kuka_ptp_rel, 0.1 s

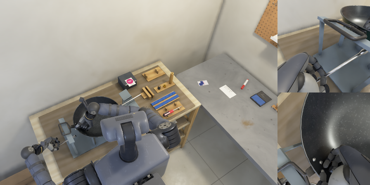R joints 51 10 -62 88 55 -78 137, 518 122 178, -7 87 -48, 31 -44 -84, 3, tips 18 34 106, 18 61 107, 6 43 74, -10 40 66, -21 39 60. L joints 14 26 5 83 68 -84 -12, 504 262 96, -30 -56 -78, -93 35 10, 0, tips 18 -42 105, 19 -56 107, 7 -45 63, -10 -43 56, -22 -41 51. Torso joints 773. Base. Camera -297 180 1478, 52 -33 -78, -51 -86 2

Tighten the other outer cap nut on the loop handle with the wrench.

L: PTP_REL {A1 0.00, A2 0.00, A3 -0.08, A4 0.09, A5 -0.31, A6 0.01, A7 0.80}
L: GRIP(0.5)
